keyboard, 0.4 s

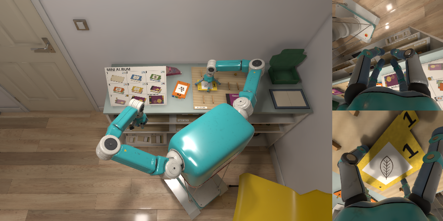R 316 1304 1009, 1 100 0, -2 0 -100, 103, tips 0 -58 123, 95 0 109, 0 58 123, -92 0 112. L -166 1164 591, 1 100 -1, -93 0 -36, 22, tips 0 18 123, 18 0 123, 0 -18 123, -18 0 123. Base. Camera 1327, -1 86 51, 100 1 0

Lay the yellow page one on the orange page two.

R> r3 x16 thumb 0 3 0 index -5 0 5 middle 0 -2 -1 ring 5 0 4
